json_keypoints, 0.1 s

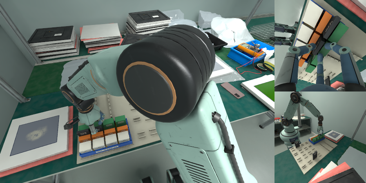R 364 315 874, -4 1 -100, 100 1 -4, 30, tips 0 -23 147, 20 11 147, -20 11 146. Base. Camera 53 190 1437, 63 -17 -76, -26 -96 0
{"arm": {"points": [368.5, 313.3, 994.2, 339.5, 314.6, 875.1, 389.0, 314.9, 873.4], "thumb": [0.0, -22.8, 146.6], "index": [19.6, 11.3, 146.9], "middle": [-19.9, 11.4, 146.4]}, "base": [0.0, 0.0, 0.000]}

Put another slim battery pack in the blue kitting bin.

{"arm": {"points": [366.9, 303.3, 1019.2, 337.6, 304.6, 900.2, 387.6, 305.0, 898.4], "thumb": [0.0, -23.1, 147.0], "index": [19.5, 11.4, 146.6], "middle": [-19.9, 11.4, 147.4]}, "base": [0.0, -0.1, 0.000]}
